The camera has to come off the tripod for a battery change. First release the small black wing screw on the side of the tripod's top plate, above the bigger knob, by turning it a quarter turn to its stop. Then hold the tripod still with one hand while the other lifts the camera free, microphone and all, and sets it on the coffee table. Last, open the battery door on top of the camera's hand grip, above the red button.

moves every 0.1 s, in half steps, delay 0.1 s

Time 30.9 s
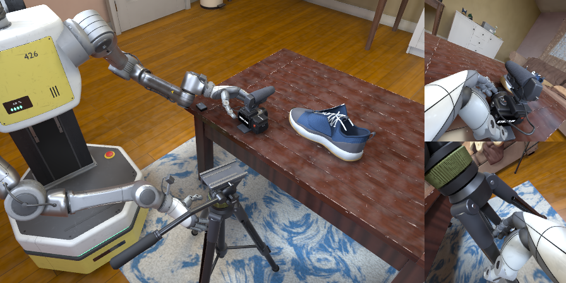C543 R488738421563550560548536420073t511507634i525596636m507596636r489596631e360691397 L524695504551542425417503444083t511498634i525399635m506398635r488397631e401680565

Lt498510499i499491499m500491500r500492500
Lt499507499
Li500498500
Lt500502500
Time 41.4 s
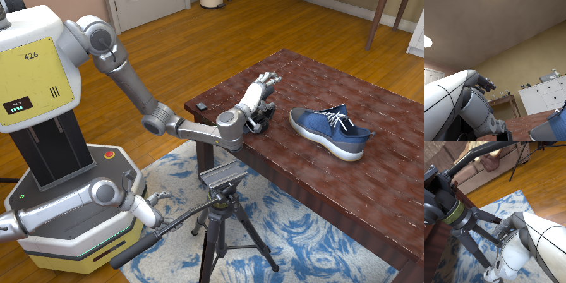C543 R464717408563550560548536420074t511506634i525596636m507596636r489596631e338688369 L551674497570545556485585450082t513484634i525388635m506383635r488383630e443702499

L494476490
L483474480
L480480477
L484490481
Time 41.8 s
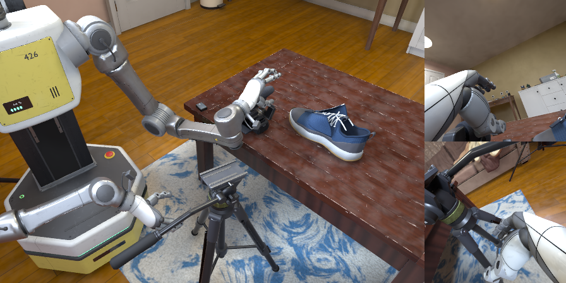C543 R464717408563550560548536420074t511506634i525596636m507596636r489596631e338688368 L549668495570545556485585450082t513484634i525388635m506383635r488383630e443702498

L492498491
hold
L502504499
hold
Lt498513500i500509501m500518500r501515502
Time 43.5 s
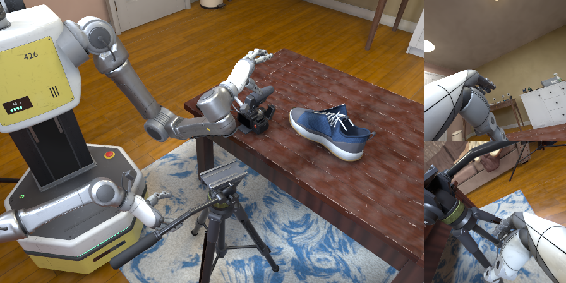C543 R464717408563550560548536420074t511506634i525596636m507596636r489596631e338688369 L538645486570545556485585450104t509510633i525387635m506387635r489387631e448699488

hold
hold
hold
hold
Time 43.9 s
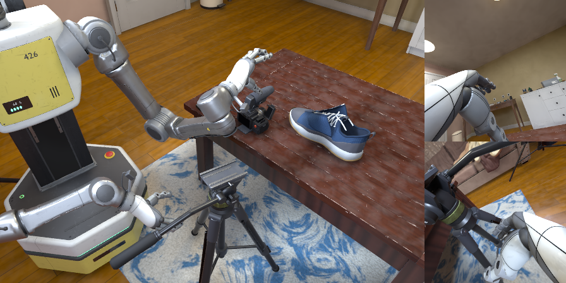C543 R464717408563550560548536420074t511506634i525596636m507596636r489596631e338688369 L538645486570545556485585450104t509510633i525387635m506387635r489387631e448699487

hold
hold
hold
hold
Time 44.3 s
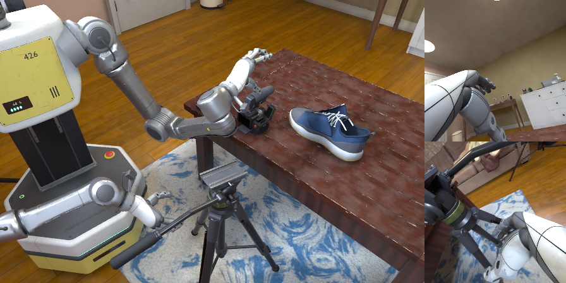C543 R464717408563550560548536420074t511506634i525596636m507596636r489596631e338688369 L538645486570545556485585450104t509510633i525387635m506387635r489387631e448699487

done
